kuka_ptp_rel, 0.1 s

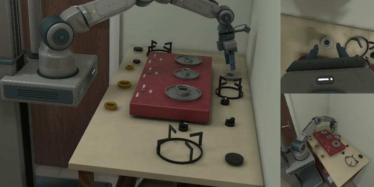R joints -34 65 -29 51 29 57 -4, 748 276 895, 22 5 -97, 24 -97 1, 62. Torso joints 521. Base. Camera 597 -1652 1627, -11 90 -42, 99 14 3

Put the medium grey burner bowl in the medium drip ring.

PTP_REL {A1 0.08, A2 0.40, A3 0.17, A4 -0.20, A5 0.09, A6 -0.48, A7 -0.02}
